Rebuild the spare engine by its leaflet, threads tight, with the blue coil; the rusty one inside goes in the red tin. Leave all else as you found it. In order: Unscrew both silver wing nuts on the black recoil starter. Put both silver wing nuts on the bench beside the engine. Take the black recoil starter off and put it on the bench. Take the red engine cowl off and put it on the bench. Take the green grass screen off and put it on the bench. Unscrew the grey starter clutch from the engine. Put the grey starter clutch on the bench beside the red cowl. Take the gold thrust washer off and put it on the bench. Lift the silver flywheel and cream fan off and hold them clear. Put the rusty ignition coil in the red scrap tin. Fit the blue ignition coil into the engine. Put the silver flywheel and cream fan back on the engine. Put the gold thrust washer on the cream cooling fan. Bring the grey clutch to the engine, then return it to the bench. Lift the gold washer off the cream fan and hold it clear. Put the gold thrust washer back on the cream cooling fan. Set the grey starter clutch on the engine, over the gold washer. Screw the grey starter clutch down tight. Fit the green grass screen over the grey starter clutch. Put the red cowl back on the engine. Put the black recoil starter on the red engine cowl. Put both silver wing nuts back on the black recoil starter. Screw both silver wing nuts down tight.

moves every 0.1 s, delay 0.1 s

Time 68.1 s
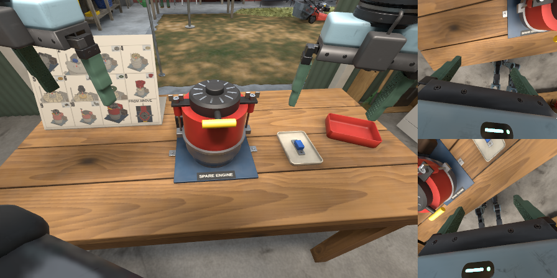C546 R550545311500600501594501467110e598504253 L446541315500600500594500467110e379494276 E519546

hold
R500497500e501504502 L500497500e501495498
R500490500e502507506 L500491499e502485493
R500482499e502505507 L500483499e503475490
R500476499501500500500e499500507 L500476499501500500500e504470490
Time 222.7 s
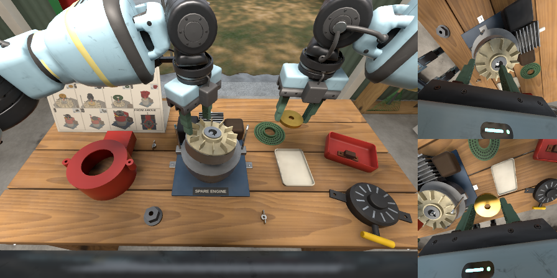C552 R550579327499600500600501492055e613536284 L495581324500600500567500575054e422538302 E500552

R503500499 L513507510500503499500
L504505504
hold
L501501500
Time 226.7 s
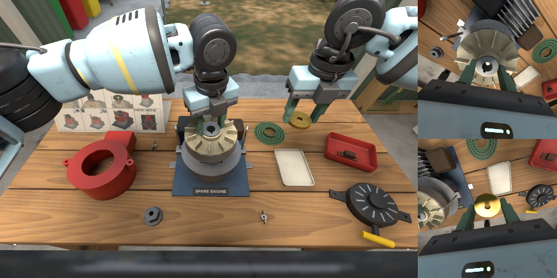C552 R554579327500600500600500499055e615536282 L501590327500600500593500537048e427539302 E500552

L500493500500510500500e498497499
Le501498500
L500498499
L500499499
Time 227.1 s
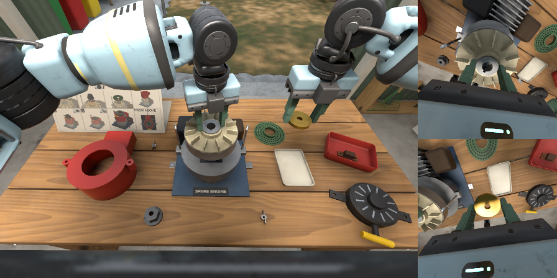C552 R554579327500600500600500499055e615536282 L501588327500600500597500522048e427538302 E500552

hold
hold
hold
L500499499
L501501499500499500500
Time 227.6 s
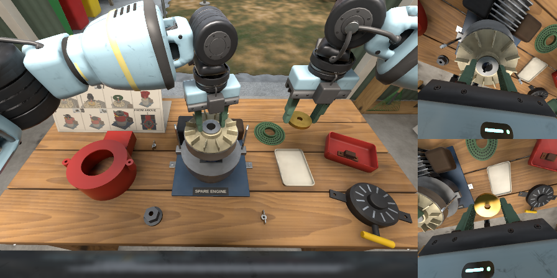C552 R554579326500600500600500499055e615536282 L501588327500600500597500523048e427538302 E500552

L500503499
L500503499
L500503500
L500503500
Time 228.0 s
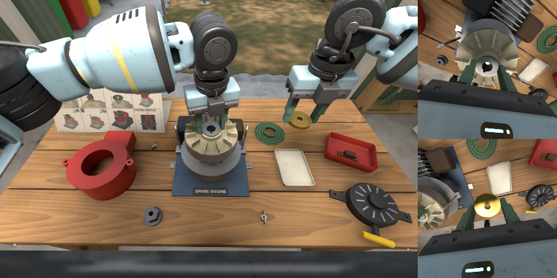C552 R554579326500600500600500499055e615536282 L501590327500600500597500523048e427539302 E500552

L500504500
L500504500
L500503500
L500503499
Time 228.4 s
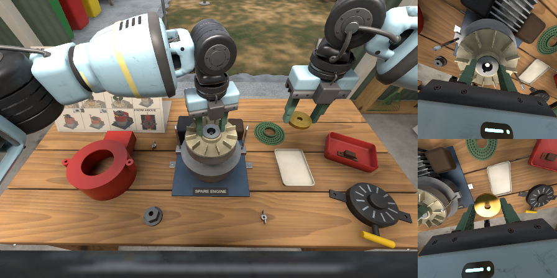C552 R554579326500600500600500499055e615536282 L501593327500600500597500523048e427541302 E500552

L500503499
L500503499
L500503500
L500503500
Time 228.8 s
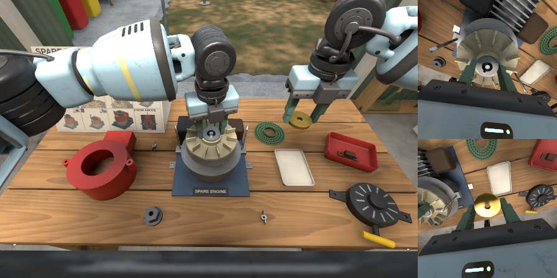C552 R554579326500600500600500499055e615536282 L501595327500600500597500523048e427542302 E500552

L500503500
L500503499
L500503499
L500503500
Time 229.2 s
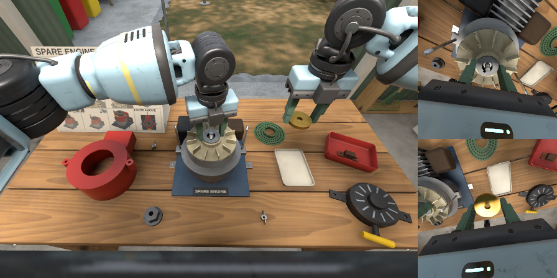C552 R554579326500600500600500499055e615536282 L501598327500600500597500523048e427544302 E500552

L500503500e500499500
L500503499e500499500
L500501499e500500500
L500502499e500501500
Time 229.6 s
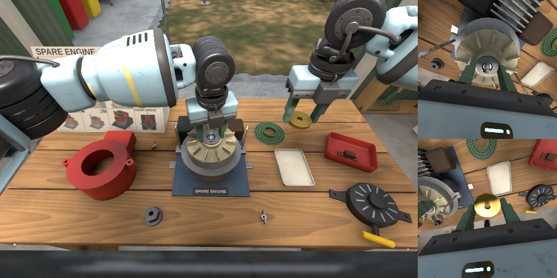C552 R554579327500600500600500499055e615536282 L501599327500600500597500523048e427544302 E500552

Le500501500
hold
hold
L500498500
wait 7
L500500500500500500510
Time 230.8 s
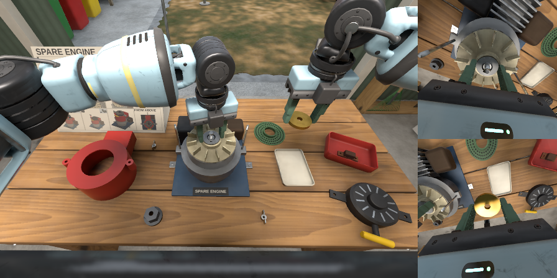C552 R554579327500600500600500499055e615536282 L501599327500600500597500523048e427544302 E500552

L500500500500500500503
L500501499
L500504499
L499507500
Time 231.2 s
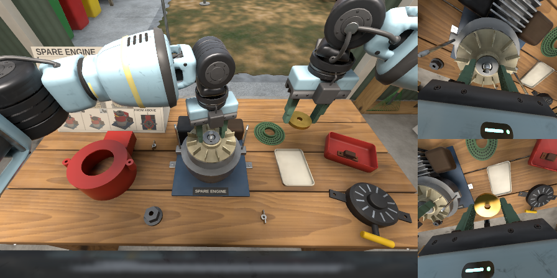C552 R554579327500600500600500499055e615536282 L501599327500600500597500523051e427544302 E500552

L499510500
L499512500
L499514500
L500501501
hold
